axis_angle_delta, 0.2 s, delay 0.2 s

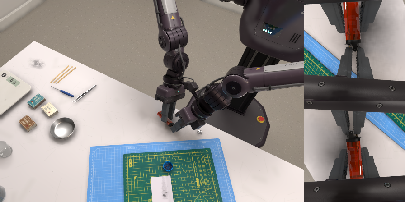R 488 -224 28, 54 20 -81, 82 -32 47, 22. L 508 -179 23, 30 -40 -87, -76 45 -47, 7. Camera 894 -86 765, -50 -25 -83, -49 87 3

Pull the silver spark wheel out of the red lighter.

right position: -0.3 -0.6 -0.2; rotation: -0.84 0.44 -0.30 0.6; gripper: 0.0
left position: 0.4 0.7 -0.1; rotation: 0.70 -0.41 0.59 0.5; gripper: 0.0
